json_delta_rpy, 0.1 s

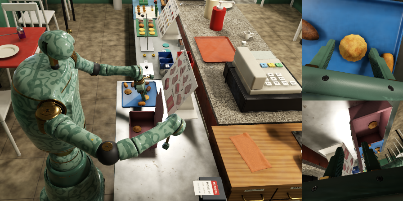R 566 -204 1064, -7 57 -82, -99 4 11, 35. L 516 334 840, 28 -5 -96, -14 -99 1, 66. Base. Camera 384 -1093 2045, 9 75 -66, 99 -10 3

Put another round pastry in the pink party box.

{"left": {"grip": 0.58}}
